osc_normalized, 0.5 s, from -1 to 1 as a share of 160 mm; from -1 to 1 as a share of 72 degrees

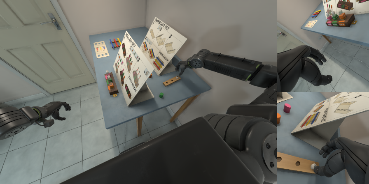R 469 -489 79, 0 1 -100, 97 -26 -1, 32, tips 13 17 105, 20 62 105, 5 62 105, -8 33 55, -18 33 50. L 423 240 99, 0 0 -100, -94 33 0, 36, tips 13 -15 104, 20 -63 105, 6 -63 105, -8 -34 55, -18 -32 50. Base. Camera 119 -29 539, 53 -22 -82, -38 -92 0

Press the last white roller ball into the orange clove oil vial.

[-0.004, -0.021, -0.050, 0.000, 0.000, 0.000, 0.21, 0.000, 0.000, 0.000, 0.000, 0.000, 0.000, 0.000, 0.000, 0.000, 0.000, 0.000, 0.000, 0.000, 0.000, 0.000, 0.000, -0.002, 0.000, 0.000, 0.000, 0.000, 0.12, 0.000, 0.000, 0.000, 0.000, 0.000, 0.000, 0.000, 0.000, 0.000, 0.000, 0.000, 0.000, 0.000, 0.000, 0.000, 0.000, 0.000, 0.000]
